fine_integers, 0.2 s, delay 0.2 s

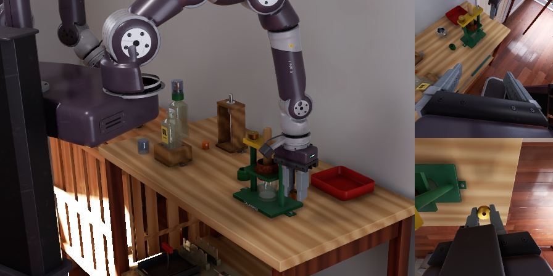R 348 -422 98, 2 -1 -100, -19 -98 1, 27. L 281 7 285, 17 -66 -73, -98 -18 -7, 94. Base. Camera -990 -1099 813, 77 53 -36, 56 -83 -3
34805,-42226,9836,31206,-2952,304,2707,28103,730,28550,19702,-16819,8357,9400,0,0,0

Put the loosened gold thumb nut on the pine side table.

34900,-42253,2916,29504,-10544,355,4,28106,724,28543,19701,-16826,8358,9400,10,-8,0
